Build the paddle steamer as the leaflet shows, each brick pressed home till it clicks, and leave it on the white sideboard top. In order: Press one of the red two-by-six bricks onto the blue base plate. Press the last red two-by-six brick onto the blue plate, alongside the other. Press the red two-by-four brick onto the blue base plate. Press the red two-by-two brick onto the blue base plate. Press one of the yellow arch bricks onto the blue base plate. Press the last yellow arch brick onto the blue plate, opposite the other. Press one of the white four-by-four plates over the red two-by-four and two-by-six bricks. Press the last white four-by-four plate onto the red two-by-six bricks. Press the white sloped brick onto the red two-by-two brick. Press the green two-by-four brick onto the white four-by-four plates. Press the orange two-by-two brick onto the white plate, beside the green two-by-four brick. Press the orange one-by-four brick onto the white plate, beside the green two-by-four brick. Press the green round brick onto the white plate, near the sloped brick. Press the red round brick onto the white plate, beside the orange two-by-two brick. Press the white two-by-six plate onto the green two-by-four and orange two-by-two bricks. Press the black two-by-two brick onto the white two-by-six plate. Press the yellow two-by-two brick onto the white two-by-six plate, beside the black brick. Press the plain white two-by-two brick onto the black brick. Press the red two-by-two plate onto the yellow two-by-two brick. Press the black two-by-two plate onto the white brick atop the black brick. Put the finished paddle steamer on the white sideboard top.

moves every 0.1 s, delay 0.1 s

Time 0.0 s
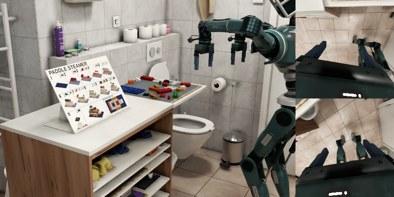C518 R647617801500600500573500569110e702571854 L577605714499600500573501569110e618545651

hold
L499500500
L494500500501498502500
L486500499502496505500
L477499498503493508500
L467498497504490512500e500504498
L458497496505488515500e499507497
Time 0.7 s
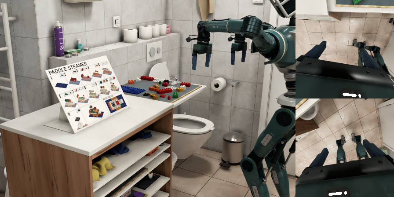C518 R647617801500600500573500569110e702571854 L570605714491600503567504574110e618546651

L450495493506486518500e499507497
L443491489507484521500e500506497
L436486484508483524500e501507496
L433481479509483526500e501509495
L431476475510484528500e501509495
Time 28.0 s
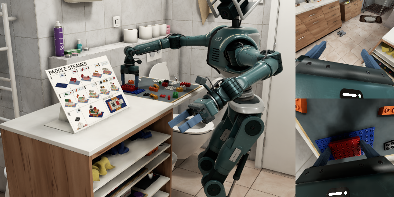C518 R474650789499600499584500445093e547583807 L522605502417547470481526595110e616570575

R524480506
R544484510500498500500
R557490514500497500500
R563496515500496499500
R566499515500496499500
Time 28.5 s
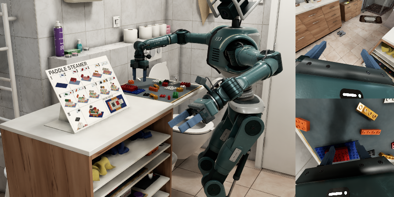C518 R496643794499600500586501449061e565578827 L522605502417547470481526595110e616570575

R566500515500496499500
R567500515500496499500
R567501515500496499500
R566501515500496499500
R566501516500495499500
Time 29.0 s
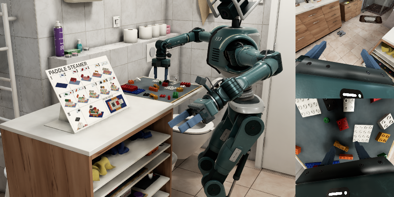C518 R530643802499600500590501455061e595578842 L522605502417547470481526595110e616570575

R566501516500496498500
R565503515500496498500e569499503
R556508512500497499500e562502497 Le500503499
R546513510500498499500
R527514506
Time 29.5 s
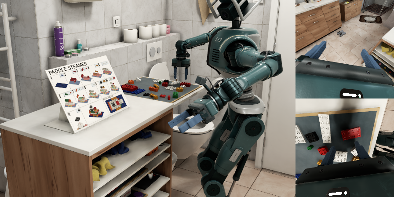C518 R560646809499600500592501461061e627577842 L522605502417547470481526595110e616571575

R512514503500499499500
R502509501
R500505501
hold
hold
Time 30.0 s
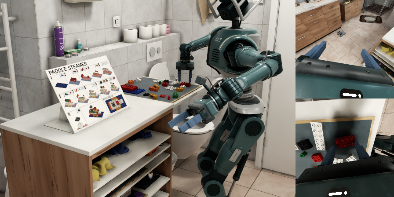C518 R563650810500600500592500462061e629577842 L522605502417547470481526595110e616571575

hold
R503502502
R505504503
R505505503
R502504501
R500504500
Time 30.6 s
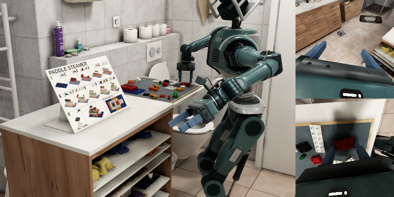C518 R565652811500600500592500462061e631577841 L522605502417547470481526595110e616571575

R500505500
R500504500
hold
R500501500500500500460
R500501500500500500460
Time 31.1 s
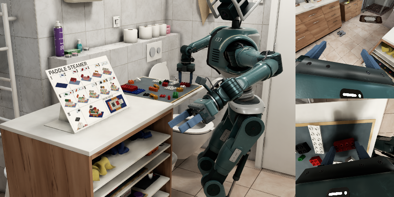C518 R565653811500600500592500462058e631576842 L522605502417547470481526595110e616571575

R500501500500500500460
R500501500500500500490
R500501500500500500490
R500501500500500500490
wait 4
R500492500
R497482499500498500500
R482473492500491500500
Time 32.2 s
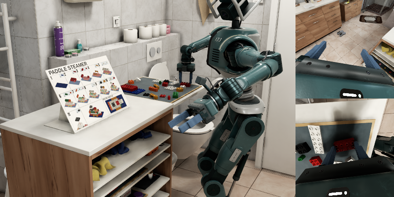C518 R565651811500600500593500462057e631576841 L522605502417547470481526595110e616571575

R465471484500483500500
R451479478500476500500
R444490475500472500500
R441497473500470500500e427500496
R441499473500469500500e431498490
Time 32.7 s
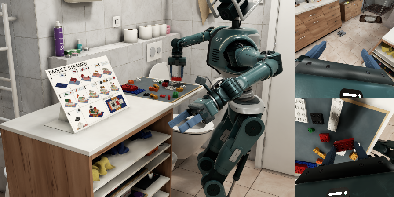C518 R543641801500600500600500499057e602577843 L522605502417547470481526595110e616571575

R441499474500467501500e436497484
R442500474500467501500e441498479
R442500474500467501500e444499474
R442501474500468501500e447500470
R441503473500470501500e449501465
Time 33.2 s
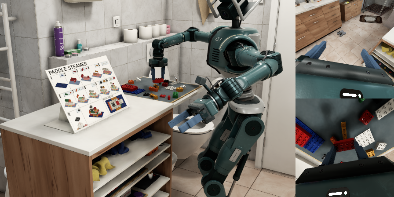C518 R513640787500600500584500555057e570577831 L522605502417547470481526595110e616571575

R443505474500473501500
R451511479500478501500
R463516484500484501500
R479517492500491501500
R492515498
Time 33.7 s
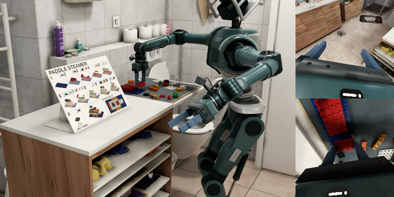C518 R488645775499600500556501583057e552580815 L522605502417547470481526595110e616571575

R499510502
hold
hold
hold
hold
hold
